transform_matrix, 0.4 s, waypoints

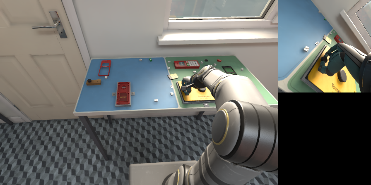R 469 -97 820, -1 0 -100, 100 1 -1, 6, tips 14 26 90, 15 51 91, 6 37 54. Base. Head -3 48. Camera 19 155 1326, 67 -4 -74, -5 -100 0
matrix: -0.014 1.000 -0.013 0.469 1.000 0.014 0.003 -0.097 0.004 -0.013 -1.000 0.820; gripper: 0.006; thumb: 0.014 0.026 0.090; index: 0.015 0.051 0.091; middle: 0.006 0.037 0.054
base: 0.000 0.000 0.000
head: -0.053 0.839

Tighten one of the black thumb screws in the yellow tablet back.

matrix: 0.522 0.853 -0.008 0.468 0.853 -0.522 0.001 -0.097 -0.003 -0.007 -1.000 0.821; gripper: 0.000; thumb: 0.017 0.040 0.083; index: 0.018 0.036 0.083; middle: 0.006 0.038 0.053
head: -0.056 0.839
